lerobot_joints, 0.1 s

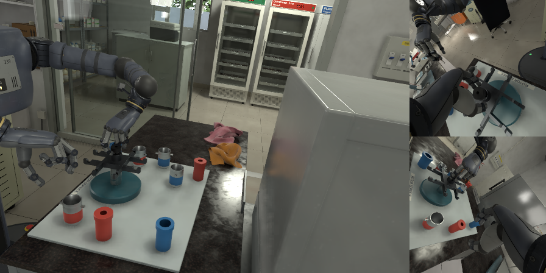R joints 33 64 -19 115 84 -62 -26, 526 -270 228, 34 6 -94, 53 81 24, 47, tips 15 16 124, 23 77 125, 6 77 125, -10 40 66, -21 40 59. L joints 85 22 -85 76 116 -74 -62, 528 -1 173, 0 1 -100, 38 92 1, 42, tips 16 -18 124, 23 -75 125, 5 -75 125, -10 -42 59, -22 -41 53. Torso joints 685. Camera 935 -724 599, -16 90 -40, 97 23 13
{"right_j1.pos": 33.1, "right_j2.pos": 63.8, "right_j3.pos": -18.8, "right_j4.pos": 115.2, "right_j5.pos": 83.8, "right_j6.pos": -61.8, "right_j7.pos": -26.4, "right_grip.pos": 49, "right_thumb_x.pos": 14.8, "right_thumb_y.pos": 15.7, "right_thumb_z.pos": 124.0, "right_index_x.pos": 23.2, "right_index_y.pos": 77.3, "right_index_z.pos": 125.4, "right_middle_x.pos": 6.0, "right_middle_y.pos": 77.3, "right_middle_z.pos": 125.2, "right_ring_x.pos": -9.7, "right_ring_y.pos": 40.3, "right_ring_z.pos": 65.7, "right_little_x.pos": -21.2, "right_little_y.pos": 39.6, "right_little_z.pos": 59.1, "left_j1.pos": 84.8, "left_j2.pos": 21.6, "left_j3.pos": -84.5, "left_j4.pos": 76.1, "left_j5.pos": 116.4, "left_j6.pos": -73.8, "left_j7.pos": -62.3, "left_grip.pos": 44, "left_thumb_x.pos": 15.6, "left_thumb_y.pos": -17.7, "left_thumb_z.pos": 124.3, "left_index_x.pos": 22.9, "left_index_y.pos": -75.0, "left_index_z.pos": 125.2, "left_middle_x.pos": 5.2, "left_middle_y.pos": -74.8, "left_middle_z.pos": 124.8, "left_ring_x.pos": -9.8, "left_ring_y.pos": -41.6, "left_ring_z.pos": 58.5, "left_little_x.pos": -22.0, "left_little_y.pos": -40.5, "left_little_z.pos": 53.3, "t1.pos": 684.8}

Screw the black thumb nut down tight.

{"right_j1.pos": 33.3, "right_j2.pos": 63.8, "right_j3.pos": -18.8, "right_j4.pos": 115.1, "right_j5.pos": 83.9, "right_j6.pos": -61.9, "right_j7.pos": -26.5, "right_grip.pos": 49, "right_thumb_x.pos": 14.4, "right_thumb_y.pos": 15.3, "right_thumb_z.pos": 124.0, "right_index_x.pos": 23.1, "right_index_y.pos": 77.2, "right_index_z.pos": 125.4, "right_middle_x.pos": 5.4, "right_middle_y.pos": 77.3, "right_middle_z.pos": 125.1, "right_ring_x.pos": -9.8, "right_ring_y.pos": 40.3, "right_ring_z.pos": 65.4, "right_little_x.pos": -21.8, "right_little_y.pos": 39.7, "right_little_z.pos": 59.1, "left_j1.pos": 87.8, "left_j2.pos": 27.8, "left_j3.pos": -89.1, "left_j4.pos": 88.4, "left_j5.pos": 108.1, "left_j6.pos": -58.2, "left_j7.pos": -34.7, "left_grip.pos": 45, "left_thumb_x.pos": 15.6, "left_thumb_y.pos": -17.7, "left_thumb_z.pos": 124.3, "left_index_x.pos": 23.9, "left_index_y.pos": -75.4, "left_index_z.pos": 125.2, "left_middle_x.pos": 5.2, "left_middle_y.pos": -75.5, "left_middle_z.pos": 124.8, "left_ring_x.pos": -9.8, "left_ring_y.pos": -41.1, "left_ring_z.pos": 63.6, "left_little_x.pos": -21.4, "left_little_y.pos": -40.1, "left_little_z.pos": 55.8, "t1.pos": 682.6}
